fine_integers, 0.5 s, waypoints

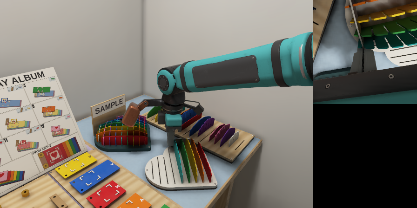R 544 368 24, 0 0 -100, -100 -4 0, 1. Base. Camera -108 450 482, 90 -4 -44, -3 -100 3
54381,36768,2442,22671,-21739,58,106,0,0,0

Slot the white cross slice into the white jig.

54414,36758,2401,22662,-21730,55,1206,11,11,1
